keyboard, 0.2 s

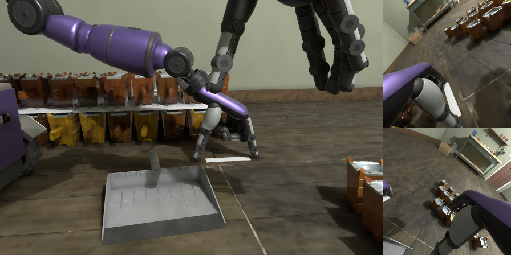R 140 38 466, 0 100 0, 99 0 11, 168, tips 26 -18 216, 37 182 218, 7 183 219, -22 184 213, -49 181 180. L 115 312 835, 0 100 0, -99 0 -12, 121, tips 26 19 216, 26 -180 218, 11 -76 130, -18 -70 116, -37 -68 105. Camera 333, 0 25 97, 100 1 0

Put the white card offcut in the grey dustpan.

L> x7 thumb -1 -4 1 index 0 7 2
